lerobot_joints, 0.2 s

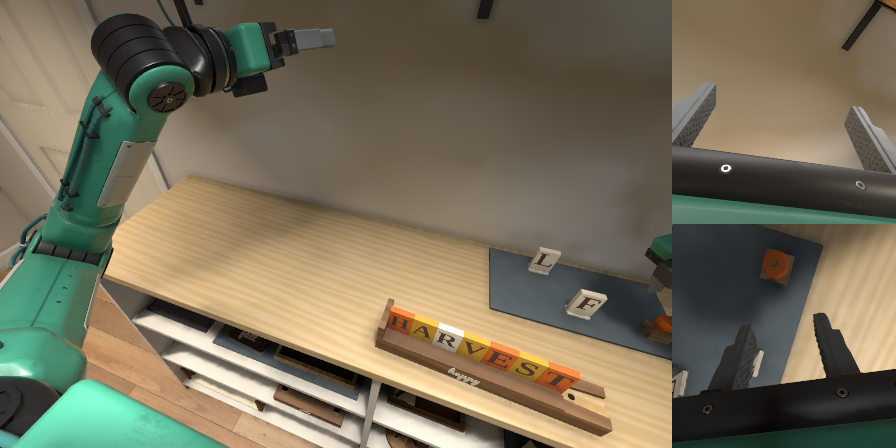R joints 98 56 -103 96 -104 88 105, 637 -410 138, 13 -28 -95, -90 -44 1, 49. L joints 56 51 -15 131 48 -70 -127, 577 259 494, 93 -35 -7, -31 -90 32, 110. Torso joints 655. Base. Camera 134 30 594, 70 27 -66, 35 -94 0
{"right_j1.pos": 97.8, "right_j2.pos": 55.6, "right_j3.pos": -103.3, "right_j4.pos": 95.9, "right_j5.pos": -104.0, "right_j6.pos": 87.6, "right_j7.pos": 104.8, "right_grip.pos": 45, "left_j1.pos": 56.3, "left_j2.pos": 50.8, "left_j3.pos": -14.9, "left_j4.pos": 131.4, "left_j5.pos": 48.5, "left_j6.pos": -70.3, "left_j7.pos": -126.9, "left_grip.pos": 100, "t1.pos": 654.9, "forward.pos": 0.0, "left.pos": 0.0, "turn_left.pos": 0.0}

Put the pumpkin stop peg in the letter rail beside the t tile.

{"right_j1.pos": 97.2, "right_j2.pos": 53.8, "right_j3.pos": -103.0, "right_j4.pos": 91.8, "right_j5.pos": -103.3, "right_j6.pos": 89.8, "right_j7.pos": 111.3, "right_grip.pos": 45, "left_j1.pos": 56.2, "left_j2.pos": 50.8, "left_j3.pos": -14.9, "left_j4.pos": 131.4, "left_j5.pos": 48.5, "left_j6.pos": -70.2, "left_j7.pos": -126.9, "left_grip.pos": 100, "t1.pos": 654.9, "forward.pos": 0.0, "left.pos": 0.0, "turn_left.pos": 0.0}
